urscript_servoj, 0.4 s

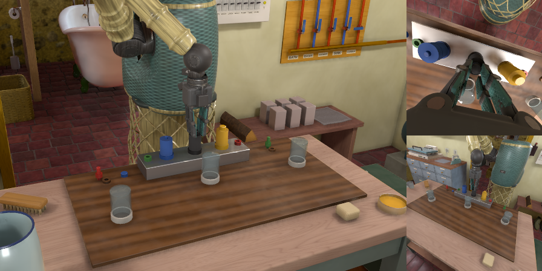R joints 141 23 33 117 -51 -49 49, 640 -108 144, 0 1 -100, -10 100 1, 20. Torso joints 624. Camera 1878 -522 731, -85 30 -42, 32 95 3
servoj([2.4625, 0.3977, 0.5745, 2.0466, -0.8953, -0.8552, 0.8633])
rq_move(209)
set_torso([0.624])

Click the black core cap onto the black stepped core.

servoj([2.4632, 0.3973, 0.5735, 2.0466, -0.8951, -0.8533, 0.8632])
rq_move(181)
